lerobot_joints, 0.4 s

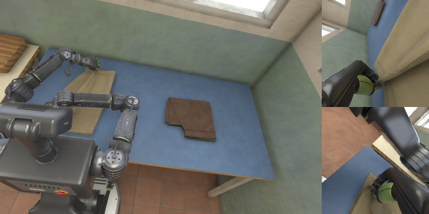R joints 81 6 -77 116 -104 70 -162, 272 143 58, 0 -1 -100, -1 100 -1, 0, tips 15 41 124, 19 57 125, 6 55 126, -13 50 121, -28 52 109. L joints 77 16 -63 49 97 -54 -78, 697 36 44, 50 -13 -85, 0 99 -16, 0, tips 17 -38 125, 22 -54 127, 3 -51 127, -12 -47 122, -28 -49 109. Torso joints 269. Base. Camera -197 -277 983, 58 -11 -81, 6 -98 18
{"right_j1.pos": 81.0, "right_j2.pos": 6.4, "right_j3.pos": -76.8, "right_j4.pos": 115.8, "right_j5.pos": -103.9, "right_j6.pos": 70.2, "right_j7.pos": -162.0, "right_grip.pos": 0, "right_thumb_x.pos": 14.8, "right_thumb_y.pos": 40.6, "right_thumb_z.pos": 124.0, "right_index_x.pos": 19.2, "right_index_y.pos": 56.7, "right_index_z.pos": 124.9, "right_middle_x.pos": 5.6, "right_middle_y.pos": 54.6, "right_middle_z.pos": 125.6, "right_ring_x.pos": -12.6, "right_ring_y.pos": 49.6, "right_ring_z.pos": 121.3, "right_little_x.pos": -27.9, "right_little_y.pos": 51.6, "right_little_z.pos": 109.2, "left_j1.pos": 77.1, "left_j2.pos": 15.7, "left_j3.pos": -62.8, "left_j4.pos": 49.0, "left_j5.pos": 96.6, "left_j6.pos": -53.8, "left_j7.pos": -78.0, "left_grip.pos": 0, "left_thumb_x.pos": 16.8, "left_thumb_y.pos": -37.7, "left_thumb_z.pos": 125.5, "left_index_x.pos": 22.1, "left_index_y.pos": -54.2, "left_index_z.pos": 126.8, "left_middle_x.pos": 3.4, "left_middle_y.pos": -50.6, "left_middle_z.pos": 126.9, "left_ring_x.pos": -12.5, "left_ring_y.pos": -46.8, "left_ring_z.pos": 122.0, "left_little_x.pos": -27.9, "left_little_y.pos": -49.0, "left_little_z.pos": 108.7, "t1.pos": 268.8, "forward.pos": 0.0, "left.pos": 0.0, "turn_left.pos": 0.0}

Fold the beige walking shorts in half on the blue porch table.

{"right_j1.pos": 77.7, "right_j2.pos": 4.7, "right_j3.pos": -80.5, "right_j4.pos": 113.2, "right_j5.pos": -107.7, "right_j6.pos": 66.9, "right_j7.pos": -164.5, "right_grip.pos": 0, "right_thumb_x.pos": 20.7, "right_thumb_y.pos": 78.8, "right_thumb_z.pos": 100.8, "right_index_x.pos": 19.8, "right_index_y.pos": 36.0, "right_index_z.pos": 115.0, "right_middle_x.pos": 5.1, "right_middle_y.pos": 40.8, "right_middle_z.pos": 118.6, "right_ring_x.pos": -12.5, "right_ring_y.pos": 49.5, "right_ring_z.pos": 121.2, "right_little_x.pos": -27.7, "right_little_y.pos": 51.9, "right_little_z.pos": 109.2, "left_j1.pos": 75.3, "left_j2.pos": 15.8, "left_j3.pos": -61.9, "left_j4.pos": 48.0, "left_j5.pos": 97.2, "left_j6.pos": -53.4, "left_j7.pos": -80.6, "left_grip.pos": 0, "left_thumb_x.pos": 21.1, "left_thumb_y.pos": -82.1, "left_thumb_z.pos": 100.1, "left_index_x.pos": 18.0, "left_index_y.pos": -25.7, "left_index_z.pos": 112.8, "left_middle_x.pos": 5.4, "left_middle_y.pos": -36.1, "left_middle_z.pos": 118.7, "left_ring_x.pos": -12.5, "left_ring_y.pos": -47.3, "left_ring_z.pos": 122.0, "left_little_x.pos": -27.9, "left_little_y.pos": -49.5, "left_little_z.pos": 109.2, "t1.pos": 268.9, "forward.pos": 0.0, "left.pos": 0.2, "turn_left.pos": 0.0}
